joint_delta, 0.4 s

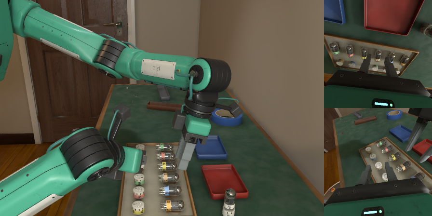R joints 8 19 -11 115 -113 77 -46, 523 -104 63, 27 81 -52, 95 -31 0, 39. L joints 67 -9 -63 48 -116 104 57, 637 -108 67, -25 -1 -97, 8 -100 -1, 38. Torso joints 630. Camera 601 -705 425, -2 93 -36, 100 2 1

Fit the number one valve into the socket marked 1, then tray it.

R497491487485488485489500
